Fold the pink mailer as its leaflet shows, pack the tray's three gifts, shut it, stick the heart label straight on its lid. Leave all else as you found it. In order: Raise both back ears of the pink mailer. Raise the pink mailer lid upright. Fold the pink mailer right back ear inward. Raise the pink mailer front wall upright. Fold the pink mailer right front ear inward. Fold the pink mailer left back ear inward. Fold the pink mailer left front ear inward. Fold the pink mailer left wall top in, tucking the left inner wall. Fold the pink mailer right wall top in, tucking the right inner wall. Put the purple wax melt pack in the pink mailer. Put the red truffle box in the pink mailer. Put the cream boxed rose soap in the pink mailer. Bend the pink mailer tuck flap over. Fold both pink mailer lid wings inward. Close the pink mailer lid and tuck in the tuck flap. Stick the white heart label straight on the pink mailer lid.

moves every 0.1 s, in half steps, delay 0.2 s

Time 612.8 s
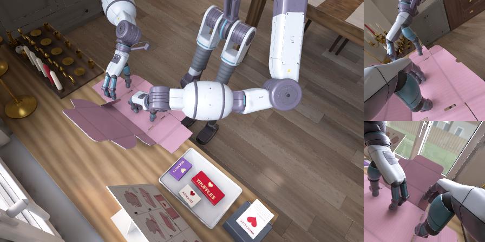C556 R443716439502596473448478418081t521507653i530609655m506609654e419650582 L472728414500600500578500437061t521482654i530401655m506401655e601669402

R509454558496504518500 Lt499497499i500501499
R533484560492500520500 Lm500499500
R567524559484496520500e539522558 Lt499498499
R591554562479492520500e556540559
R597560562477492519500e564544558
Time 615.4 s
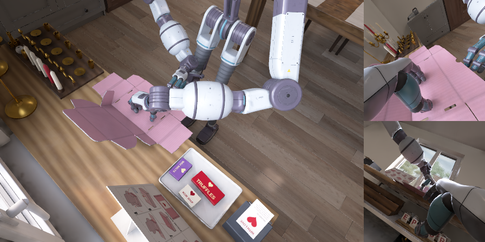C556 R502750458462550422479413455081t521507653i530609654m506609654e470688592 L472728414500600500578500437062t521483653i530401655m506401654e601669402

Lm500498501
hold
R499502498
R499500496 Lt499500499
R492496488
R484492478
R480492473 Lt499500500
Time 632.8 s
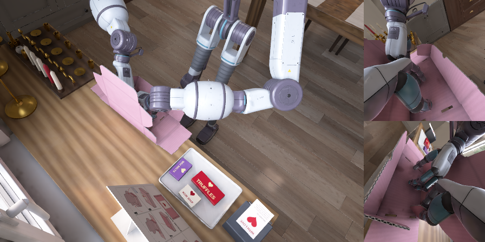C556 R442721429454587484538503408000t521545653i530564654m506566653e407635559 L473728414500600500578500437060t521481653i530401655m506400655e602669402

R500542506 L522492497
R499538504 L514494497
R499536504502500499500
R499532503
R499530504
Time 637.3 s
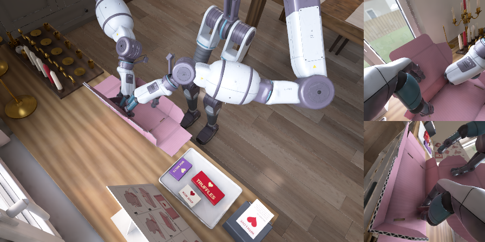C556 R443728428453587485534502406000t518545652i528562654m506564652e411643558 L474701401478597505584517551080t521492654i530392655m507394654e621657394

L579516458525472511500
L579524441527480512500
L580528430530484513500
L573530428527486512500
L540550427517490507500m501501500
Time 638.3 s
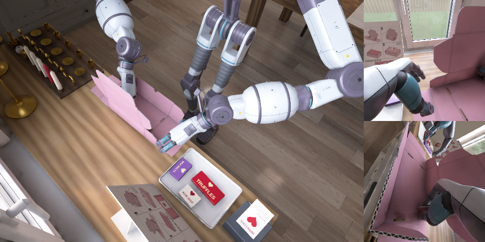C556 R443728428452587484534502406000t519545653i528562654m506564652e412643558 L500718378460588527563505577081t521492654i530392655m505391654e650646400

L469510526
L486506509
hold
hold
hold
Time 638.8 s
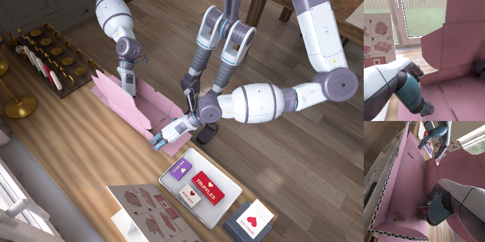C556 R443728428452587484534502406000t519545653i528562654m506564652e412643558 L493723384461588527563504577081t521492654i530392655m505391654e643655402

hold
hold
L497504497
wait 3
L504504511
L510504524
L515504531
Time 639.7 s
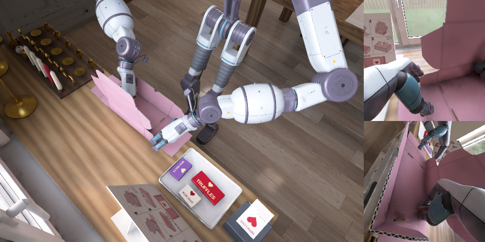C556 R443728428452587484534502406000t519545653i528562654m506564652e412643558 L493724383461588527563504577081t521492654i530392655m505391654e643655402

L514502533499500498500
L512504542497500497500
L506504555492500496500
L496504563487502494500i500502500
L483504561482506491500i500503500
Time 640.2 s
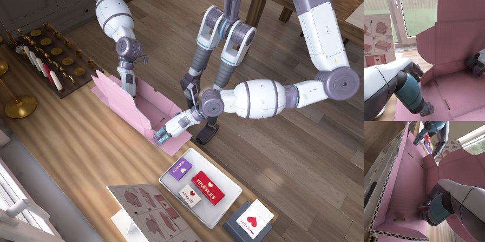C556 R443728428452587484534502406000t519545653i528562654m506564652e412643558 L497724391462589526563504577082t521492654i530390655m505391654e647656406

L467504552478508491500
L454506543476508491500e453544518
L446506533474508492500i502505500
L443504520474508492500t501499500i502502500m500501500
L445504506474508492500t501501500i501499500m501500500
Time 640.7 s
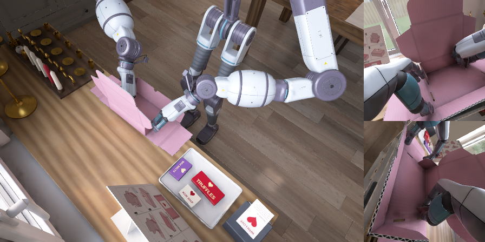C556 R443728428452587485534502406000t519545653i528562654m506564652e412643558 L492725405468594512566513574080t521491654i528391654m505391654e642667414

L457500498479506495500
L505490502492504496500i500497500
L552474510502504499500i500499500m500499500
L561458504496502501500e563460487
L540446495488498502500e541472490
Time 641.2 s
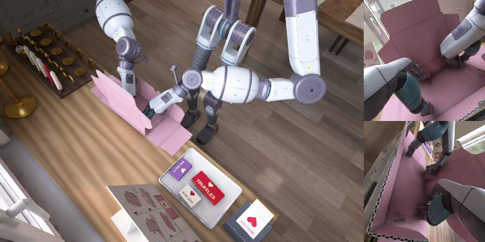C556 R443728428453587484534502406000t519545653i528562654m506564652e412643558 L483725407474596496571522567080t522492654i530392654m506392654e632673416

L523440488482496502500e523482494
L526444489481496500500
L552470510480498503500
L583498531481500507500
L600516544482500508500e602462545
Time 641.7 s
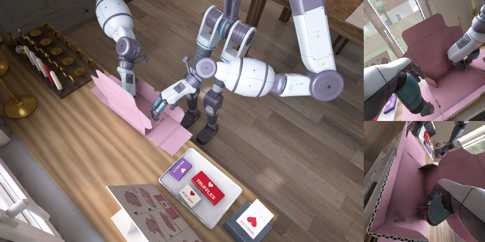C556 R443728428452587484534502406000t519545653i528562654m506564652e412643558 L495710406472595486570530565081t522492654i530391654m506392654e643666414

L600522544480500509500e599458548
L582542548479504513500e587470561
L568566555481508519500e575486576
L560578558482508521500e562496582
L557576554484508520500e547500575
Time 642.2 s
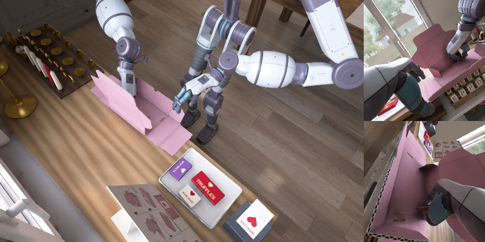C556 R443728428452587484534502406000t519545653i528562654m506564652e412643558 L517713416464588470567547557081t522492654i530391654m506392654e666658426

L536550536490506514500
L514526516
hold
hold
L487524492497500503500
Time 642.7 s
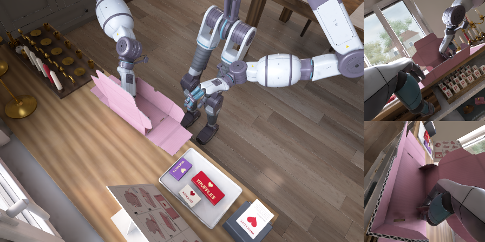C556 R443728428452587484534502406000t519545653i528562654m506564652e412643558 L528726427450578463562562547081t522493654i530391654m506392654e677657440

L476546487492500509500
L470558485491500511500
L470556485490500514500
L469554483490500514500
L470548481492504509500
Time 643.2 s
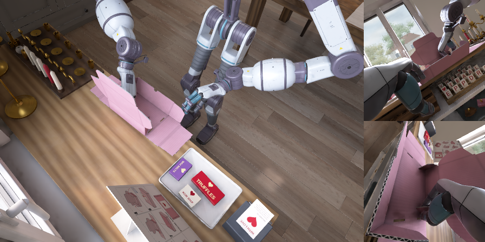C556 R443728428452587485534502406000t519545653i528562654m506564652e412643558 L524733425446574460559567545081t522493654i530391654m506392654e673663444

L476514468502516495500
L485478456512528481500
L489462455516532473500
L491470469515530470500m500499500
L490474476515526470500
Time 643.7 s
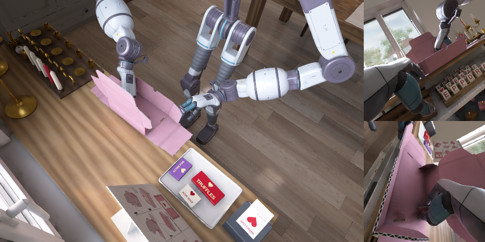C556 R443728428452587484534502406000t519545653i528562654m506564652e412643558 L518739418442573464562569537080t522493654i530391654m506392654e667666439

L489476480513524470500m500495501
L492480482512522473500m500496500e474432401
L493484481512520473500m500496500e471434409
L490484482511520475500e464438415
L486482484507520477500e460442421
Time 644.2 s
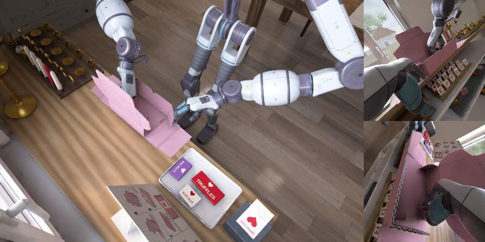C556 R443728428452586484534502406000t519545653i528562654m506564652e412643558 L516733412456589484584546528081t522493654i530391654m506392655e665649415

L484484484507518477500m500499500e457448430
L484486484507518477500e454450435
L481484483505518477500m500501500e454454440
L470478487504514480500e451470451
L458474495505508484500
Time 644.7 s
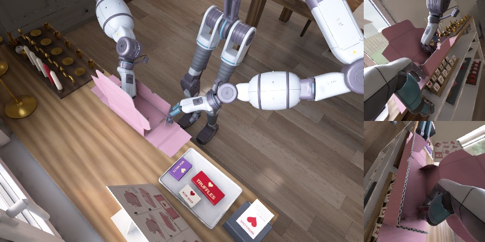C556 R443728428452586484534502406000t519545653i528562654m506564652e412643558 L514729409473596495595527516082t522493654i530392655m506389654e655636397

L449470511504502492500m500501500
L450474526502498499500i500498500m500501500
L460484533501496502500i500498500
L471492531499496503500i500498500
L479500531499496503500
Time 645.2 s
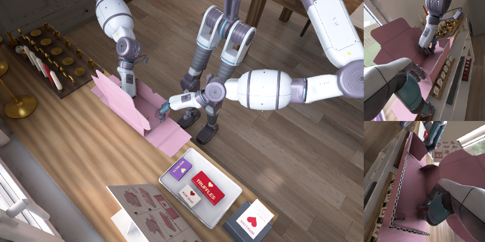C556 R443728428452587485534502406000t519545653i528562654m506564652e412643558 L506724408483599498598517511081t522493654i530393655m506390654e644634389

L481502530499496503500
L485504530499496504500
L490508533499494504500
L495512534499494504500
L495508529499496504500e501522515
